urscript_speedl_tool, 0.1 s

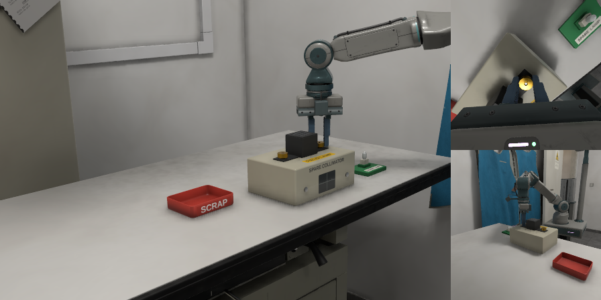R 231 320 1345, 1 100 1, 100 -1 -3, 24. Camera 431, -1 24 97, 100 4 0

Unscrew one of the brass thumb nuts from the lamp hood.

speedl(in_tool([-0.001, 0.006, 0.010, -0.03, -0.06, 2.09]), a=5)
rq_move(173)
